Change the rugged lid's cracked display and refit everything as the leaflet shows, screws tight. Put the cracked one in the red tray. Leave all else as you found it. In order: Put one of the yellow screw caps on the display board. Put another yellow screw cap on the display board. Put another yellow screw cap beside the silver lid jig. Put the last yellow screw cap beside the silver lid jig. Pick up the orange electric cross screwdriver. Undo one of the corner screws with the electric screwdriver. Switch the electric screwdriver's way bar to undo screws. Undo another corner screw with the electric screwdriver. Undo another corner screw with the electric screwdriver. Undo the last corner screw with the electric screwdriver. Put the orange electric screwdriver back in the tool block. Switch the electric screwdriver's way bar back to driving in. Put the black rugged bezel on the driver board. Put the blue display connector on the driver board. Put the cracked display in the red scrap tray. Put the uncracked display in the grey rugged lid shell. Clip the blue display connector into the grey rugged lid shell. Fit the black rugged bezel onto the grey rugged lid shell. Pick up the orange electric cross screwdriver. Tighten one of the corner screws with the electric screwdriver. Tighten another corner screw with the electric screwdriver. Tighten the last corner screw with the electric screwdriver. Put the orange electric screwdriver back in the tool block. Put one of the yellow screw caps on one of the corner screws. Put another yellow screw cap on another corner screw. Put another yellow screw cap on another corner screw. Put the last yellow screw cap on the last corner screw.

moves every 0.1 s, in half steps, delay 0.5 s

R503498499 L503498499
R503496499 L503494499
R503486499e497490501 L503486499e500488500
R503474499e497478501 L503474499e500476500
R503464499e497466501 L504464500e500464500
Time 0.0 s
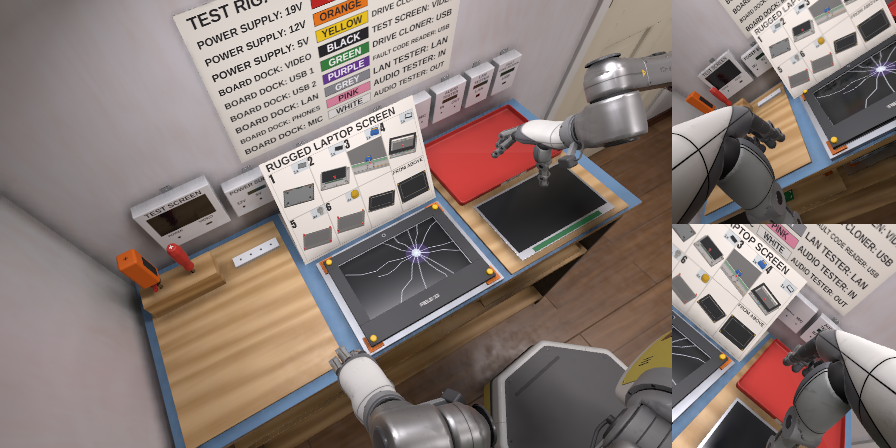C558 R585675390500600500444500583104t509490633i525612635m507613635r489613631e675641409 L494684280500600500556500417104t509510633i525388635m506387635r489387631e527691195

R503456499e498460499 L504454500e500456500
R503446499e499454497 L503444499e498450504
R504448500e499456497 L503446499e498452504
R504456500e497462501 L503456499e500458500
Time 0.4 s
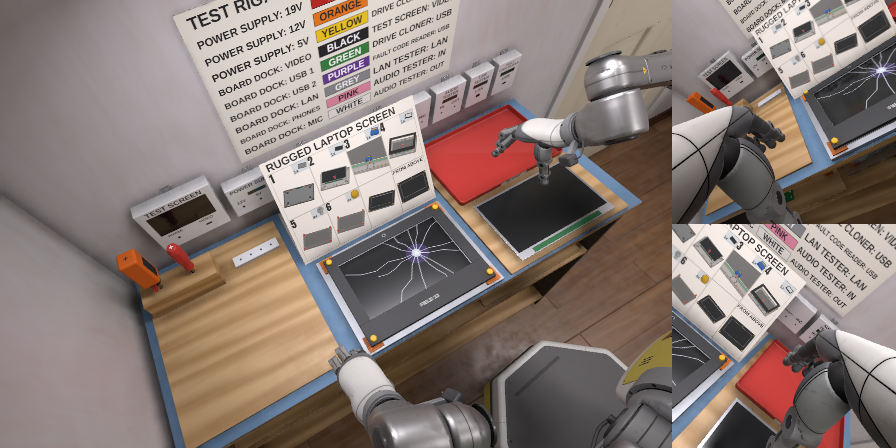C558 R585672390500600500444500583104t509490633i525612635m507613635r489613631e675638409 L494682280500600500556500417104t509510633i525388635m506387635r489387631e527688195

R503458499e497460501 L503458499e500458500
R503454499e496458500 L503454499e500456500
R503452499e498456499 L503452499e500454500
R503458499e497460501 L504456500e500458500
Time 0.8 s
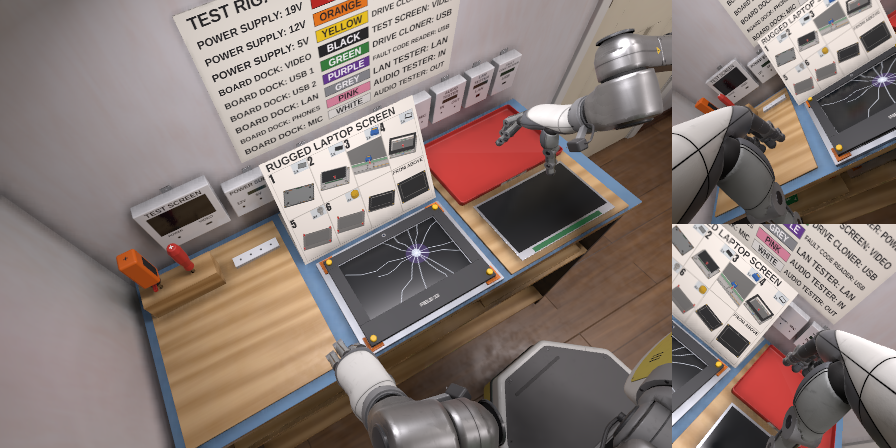C558 R585662390500600500444500583104t509490633i525612635m507613635r489613631e675629408 L494671280500600500556500417104t509510633i525388635m506387635r489387631e527678196

R503458499e497460501 L504458500e500458500
R503458499e497460501 L503456499e500456500
R504456500e498458499 L503454499e500454500
R505456498e498460499 L503454499e499456502
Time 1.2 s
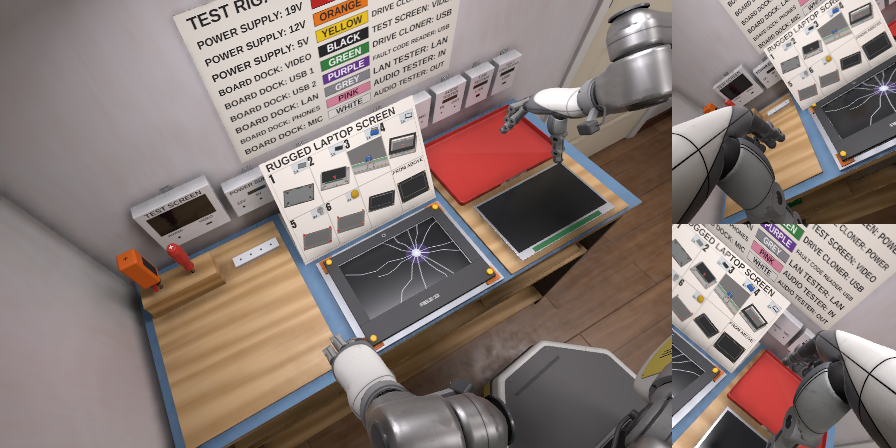C558 R585653390500600500444500583104t509490633i525612635m507613635r489613631e675620408 L494662280500600500556500417104t509510633i525388635m506387635r489387631e527669196

R504460497e497462501 L503460499e500460500
R503458499e497462501 L503460499e500460500
R502458501e497462501 L504458500e500458500
R503456499e497460501 L504456500e499458502
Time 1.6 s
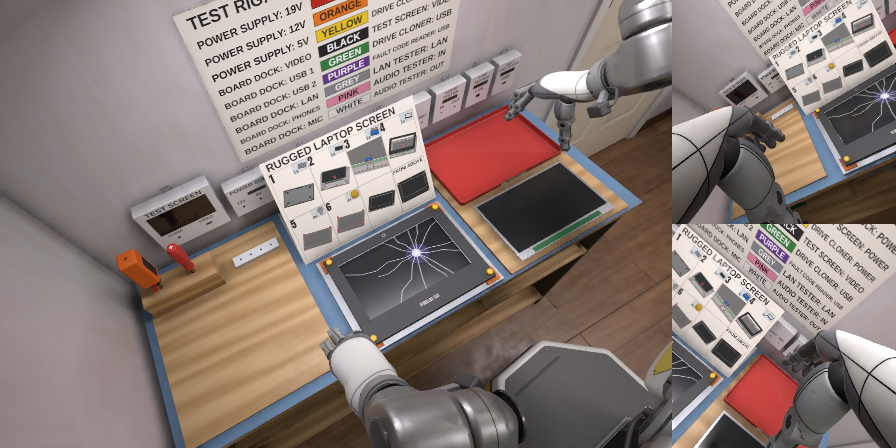C558 R584645390500600500444500583104t509490633i525612635m507613635r489613631e675613408 L494654280500600500556500417104t509510633i525388635m506387635r489387631e527663196

R504456500e497458501 L504454500e500456500
R504460500e497460501 L503458499e501458498
R503470499e496466503 L503468499e502466496
R503480499e496480503 L503480499e499478497
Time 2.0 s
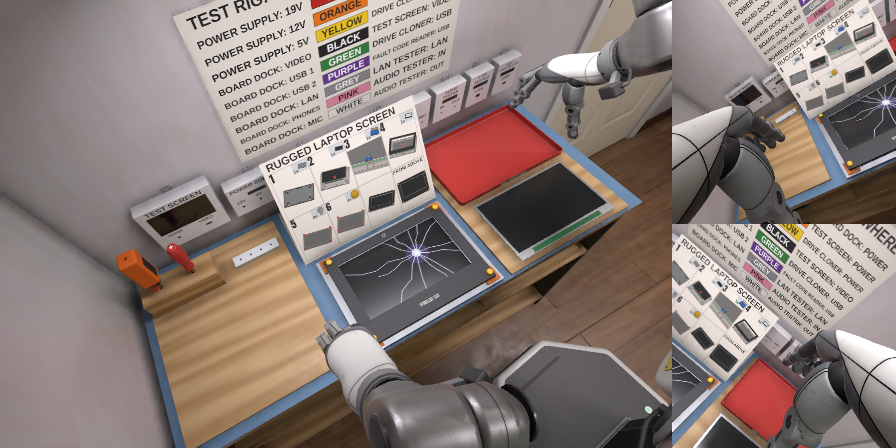C558 R584635390500600500444500583104t509490633i525612635m507613635r489613631e675602408 L494645280500600500556500417104t509510633i525388635m506387635r489387631e527652196

Re497494501
hold
hold
hold
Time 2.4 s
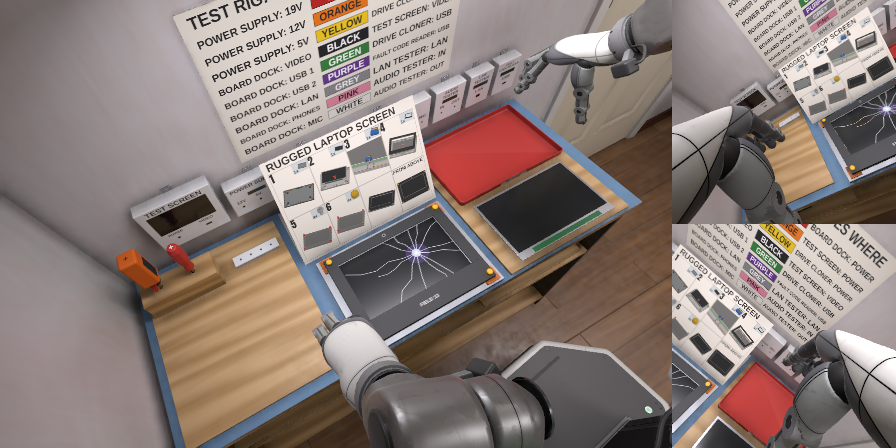C558 R585627390500600500444500583104t509490633i525612635m507613635r489613631e675594408 L494637280500600500556500417104t509510633i525388635m506387635r489387631e527643195

L511504510
L516514526
L526530551
L533542573
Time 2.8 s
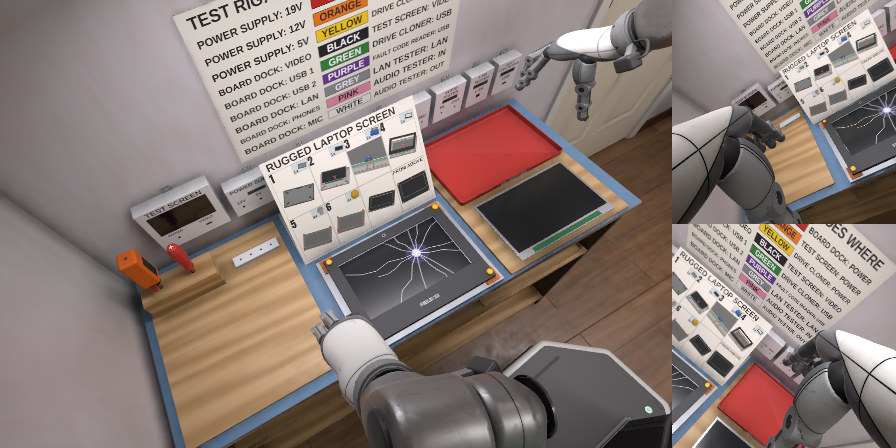C558 R584627390500600500444500583104t509490633i525612635m507613635r489613631e675593409 L494636280500600500556500417104t509510633i525388635m506387635r489387631e527643195

L537548582
L539550582
L541550583
R504498497 L540550585
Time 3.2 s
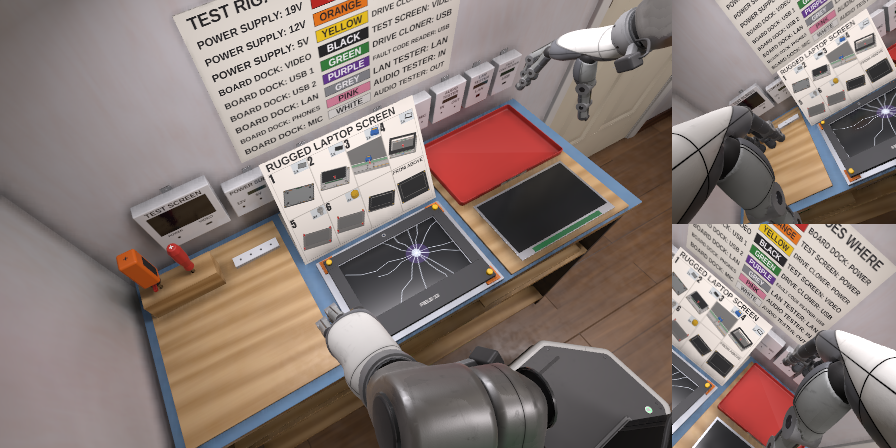C558 R585626390500600500444500583104t509490633i525612635m507613635r489613631e675593409 L496640286500600499556499417104t509510633i525388635m506387635r489387631e527641196

L539550587
L539550587504500502500
L538550584e522328576
L539550582504498500500e530332605
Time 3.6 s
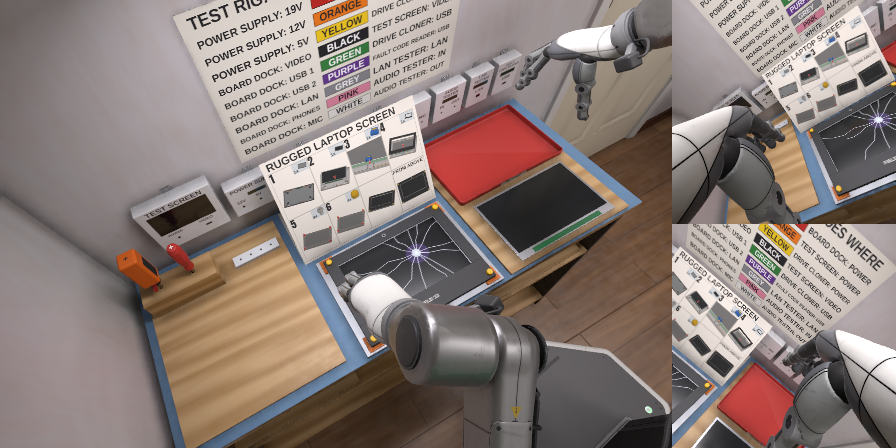C558 R585626390500600500444500583104t509490633i525612635m507613635r489613631e675593409 L504651304500600498556499417104t509510633i525388635m506387635r489387631e524631200

L543552584e521374627
L542552586
L540554585
L540554585
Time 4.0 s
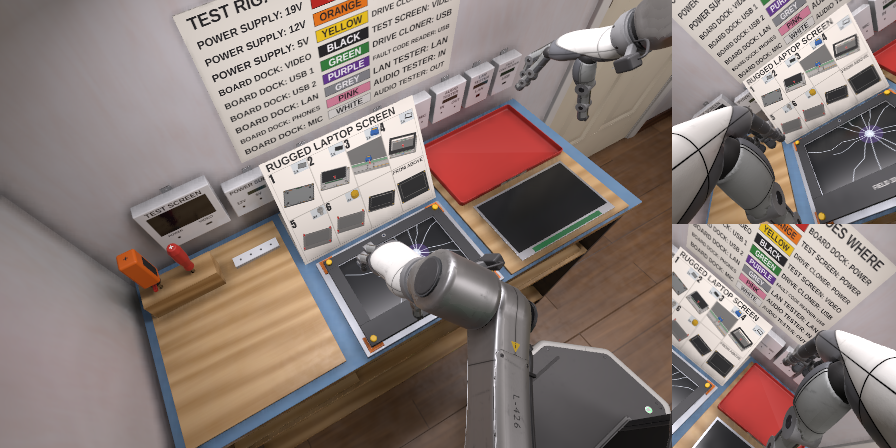C558 R584626390500600500444500583104t509490633i525612635m507613635r489613631e675593409 L511662322499600498556499417104t509510633i525388635m506387635r489387631e526601212

L539550582
L538546580
L532534561
L520522539e486528545
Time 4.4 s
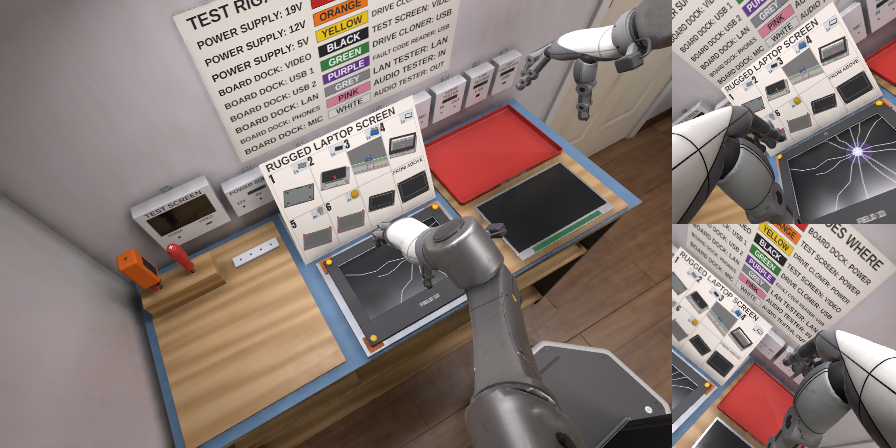C558 R585627390500600500444500583104t509490633i525612635m507613635r489613631e675592408 L519674340499600498557499418104t509510633i525388635m506387635r489387631e529581240

L511508519e485526517
hold
hold
L503498499
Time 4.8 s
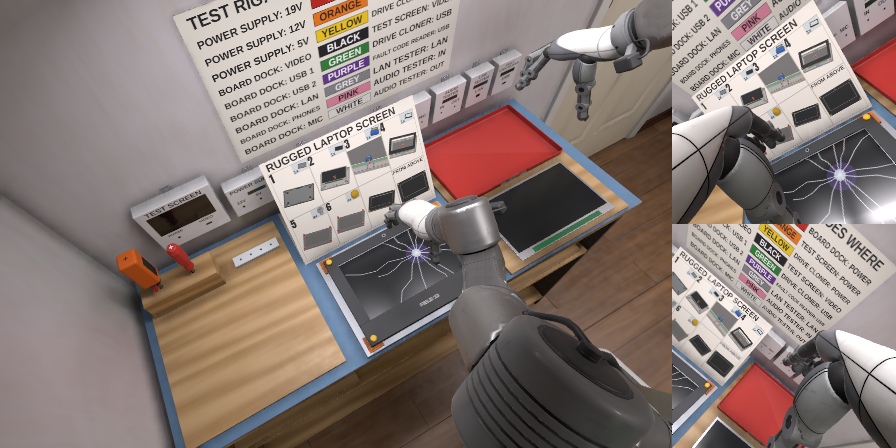C558 R585627390500600500444500583104t509490633i525612635m507613635r489613631e675592408 L526684356500600499557499418104t509510633i525388635m506387635r489387631e529581262

hold
hold
hold
L504496500
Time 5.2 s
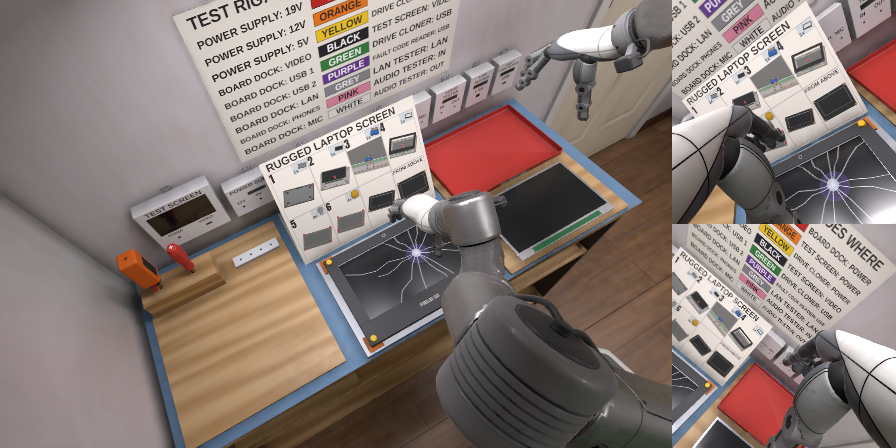C558 R584626390500600500444500583104t509490633i525612635m507613635r489613631e675592408 L527685358500600500557500417104t509510633i525388635m506387635r489387631e527584264

hold
hold
hold
B499502499
B497509498
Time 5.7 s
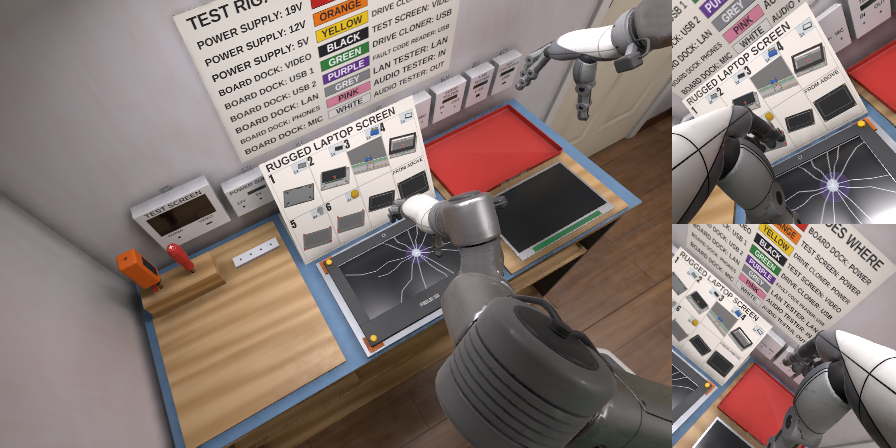C558 R585626390500600500444500583104t509490633i525612635m507613635r489613631e675592408 L527685358500600500557500417104t509510633i525388635m506387635r489387631e527584264

B495520496
L499498493 B492531493
B489540491
B487548490
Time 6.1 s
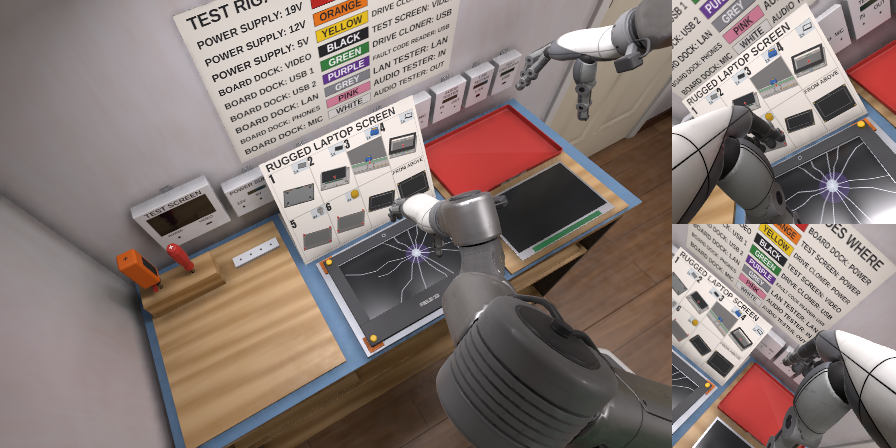C558 R585626390500600500444500583104t509490633i525612635m507613635r489613631e675592408 L527685359500600500556500417104t509510633i525388635m506387635r489387631e527584264

B485555488
B483561487
B483564486
B483566486
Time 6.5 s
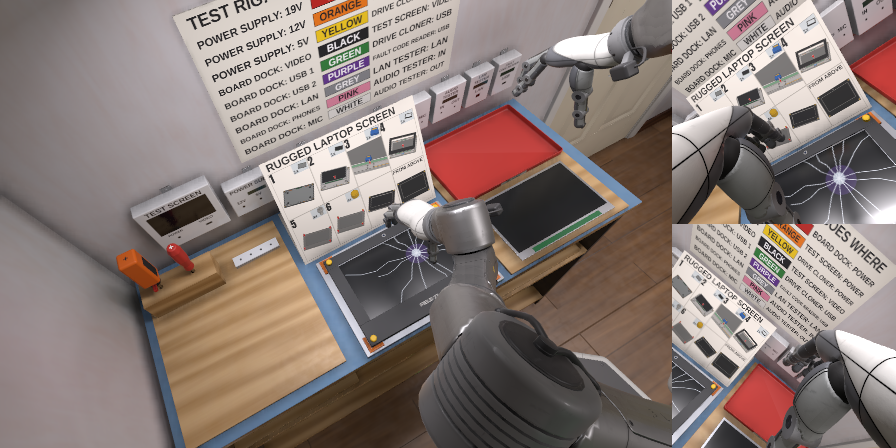C558 R579627382500600500446500584104t509490633i525612635m507613635r489613631e669592399 L521685352500600500555500416104t509510633i525388635m506387635r489387631e518584257

B482566486
B482565486
B484561487
B485555488
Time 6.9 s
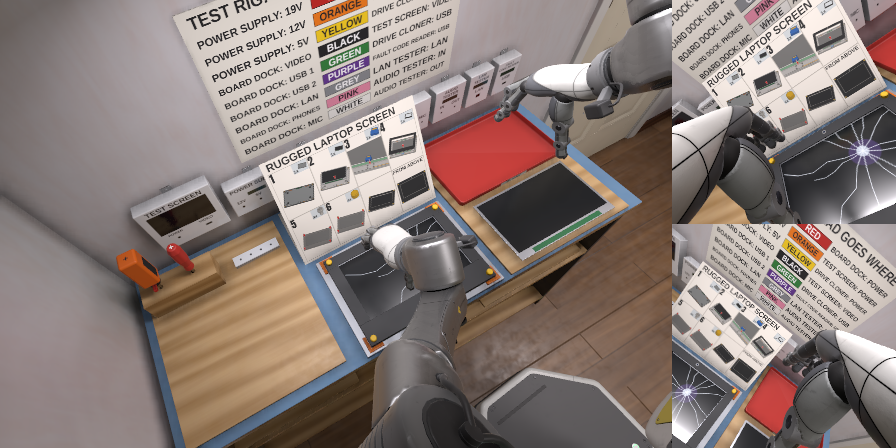C558 R566626365500600500449500586104t509490633i525612635m507613635r489613631e657592379 L507685337500600500552500414104t509510633i525388635m506387635r489387631e501584243

B487548489
B489540491
B492530494
B494520496
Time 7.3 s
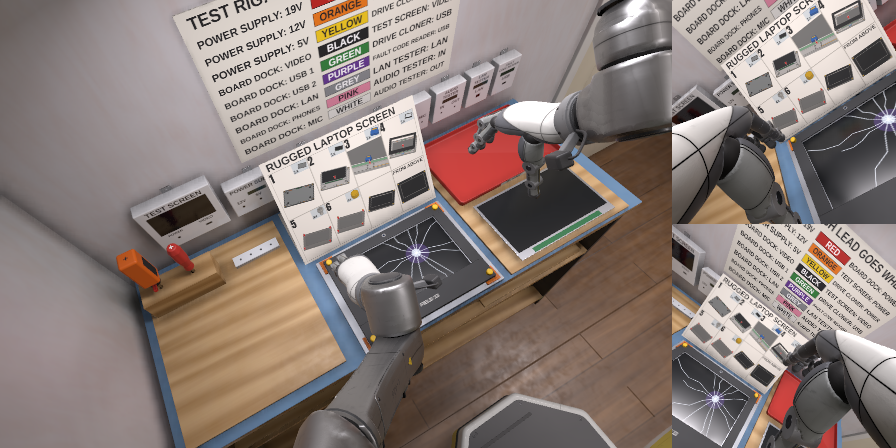C558 R551626348500600500452500588104t509490633i525612635m507613635r489613631e642592358 L491685322500600500548500412104t509510633i525388635m506387635r489387631e481584228

B497510498
hold
hold
hold
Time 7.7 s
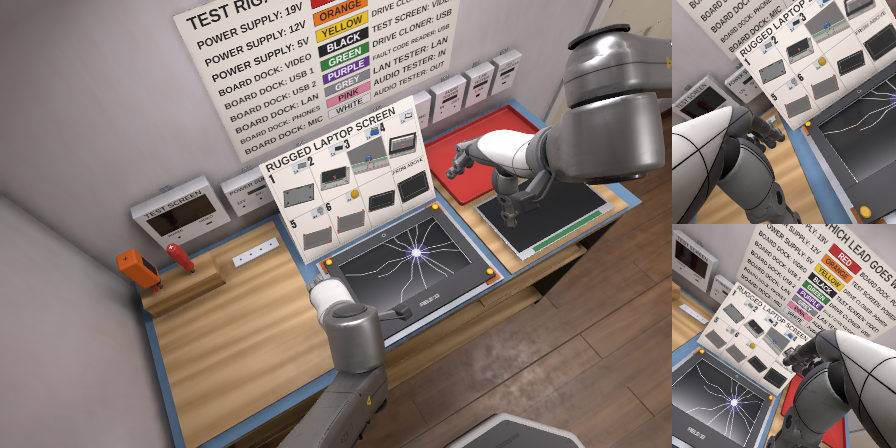C558 R541626337501600500455500589104t509490633i525612635m507613635r489613631e633593345 L480685313500600500546500411104t509510633i525388635m506387635r489387631e468584220

R500498496
hold
hold
hold
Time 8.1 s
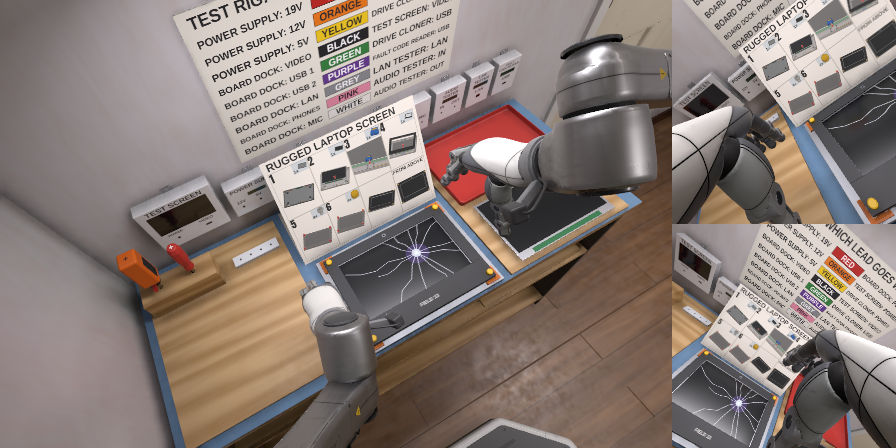C558 R540626336500600500455500589104t509490633i525612635m507613635r489613631e632592343 L479685312500600500545500411104t509510633i525388635m506387635r489387631e466584218

hold
hold
Li498500500m499514500r500505501
Li495500500m498542489r499529498
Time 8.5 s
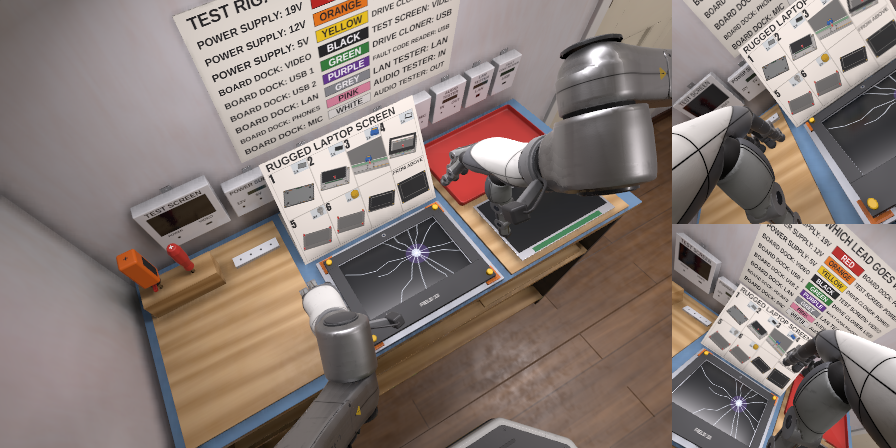C558 R539626336500600500455500589104t509490633i525612635m507613635r489613631e631592343 L479685312500600500546500411104t509510633i525388635m506387635r489387631e466584218

Li493500500m500559463r499563474
Li494500500m501545449r500560447
Lm502520460r506532450
Lr502505471
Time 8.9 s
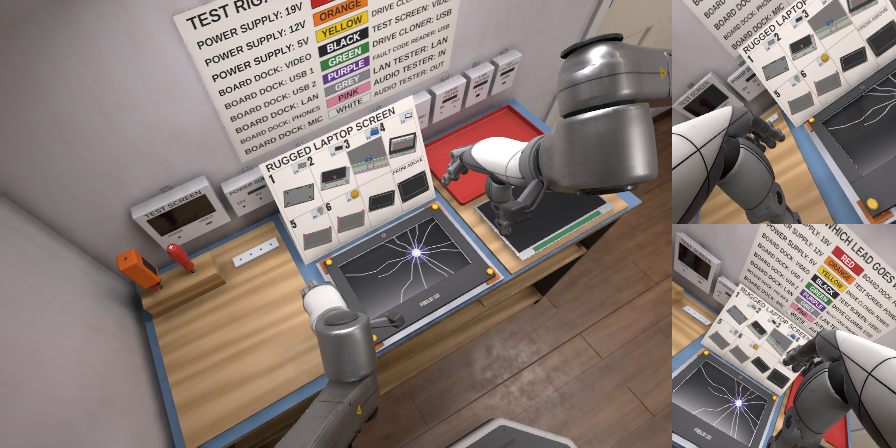C558 R540626336500600500455500589104t509490633i525612635m507613635r489613631e631592343 L479685312500600500546500411104t509510633i524388635m506391635r489388632e466584218

Lr500500490
Lr500500494
hold
hold
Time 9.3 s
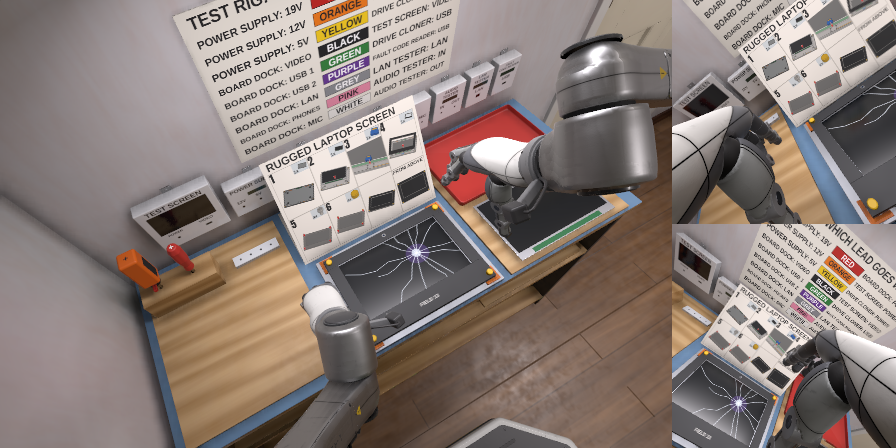C558 R540626336500600500455500589104t509490633i525612635m507613635r489613631e631592343 L479685312500600500546500411074t509510633i517388634m506452585r490457583e466584218

Ri499500500m500497500
Ri497500500m499479497r499486501
Ri494500500m499449481r499458493
Ri493500499m500442455r500436464
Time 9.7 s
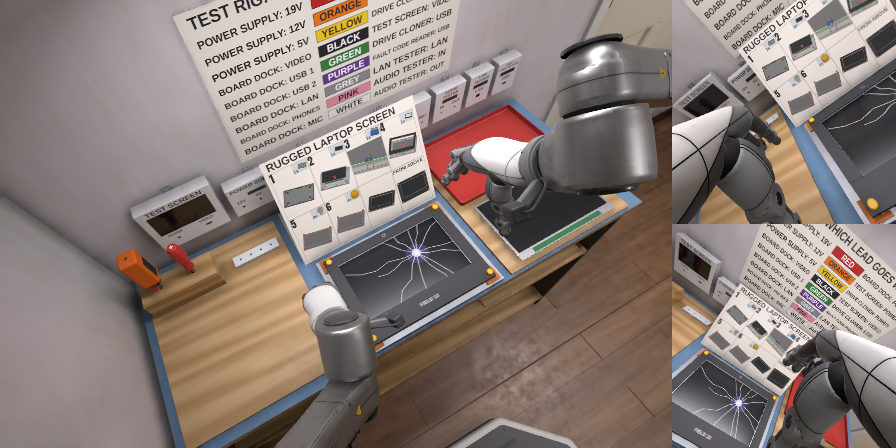C558 R540626336500600500455500589104t509490633i525612635m507613635r489613631e631592343 L479685312500600500546500411073t509510633i517388634m506453581r490456571e466584218

Rm501462452r501451446
Rm501487468r502477456
Rm501499489
Rm500500496r501499493
Rr500501495
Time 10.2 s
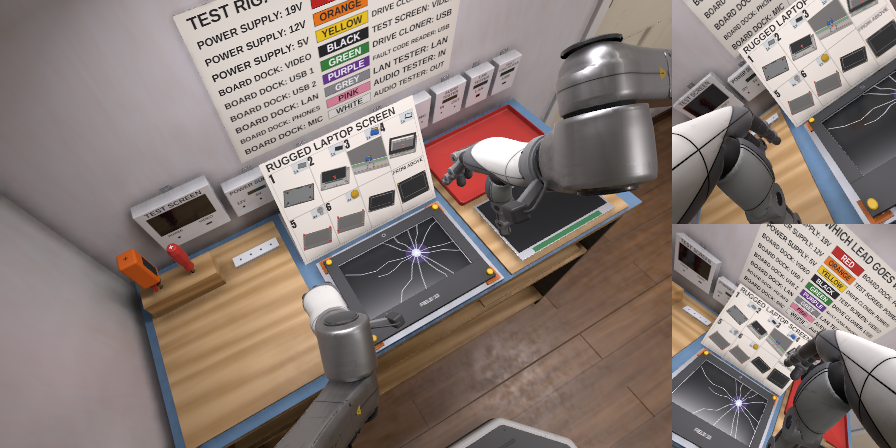C558 R540626336500600500455500589086t509490633i520612635m506571623r488580628e631592343 L479685312500600500546500411073t509510633i517388634m506453581r490456571e466584218

Rr500501496
hold
R502500496497500501500
R501504489494498504500
